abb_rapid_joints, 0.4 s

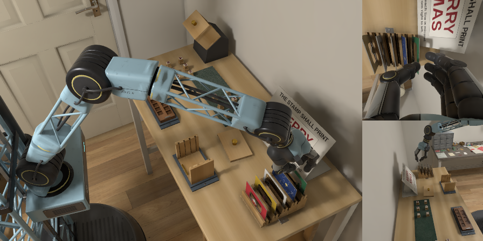R joints 18 31 -9 77 23 54 -46, 858 -271 198, 41 8 -91, 89 17 42, 9, tips 0 -17 176, 30 15 178, 0 15 178, -30 15 178. Torso joints 406. Base. Camera 436 -848 1163, 9 66 -75, 97 -22 -7
MoveAbsJ [17.7,31.1,-8.6,77.2,23.2,53.6,-46.2], vmax, fine, tool0;
g_MoveTo 8.7;
Set_thumb [0.0,-17.5,175.8];
Set_index [30.3,14.6,178.1];
Set_middle [0.0,14.6,178.1];
Set_ring [-30.3,14.6,178.1];
Set_torso [405.8];
Set_base [0.0,0.0,0.0];

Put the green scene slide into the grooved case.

MoveAbsJ [14.9,35.7,-10.7,71.6,18.3,60.0,-41.6], vmax, fine, tool0;
g_MoveTo 9.1;
Set_thumb [0.0,-17.6,175.9];
Set_index [30.3,13.8,177.7];
Set_middle [0.0,13.8,177.7];
Set_ring [-30.3,13.8,177.7];
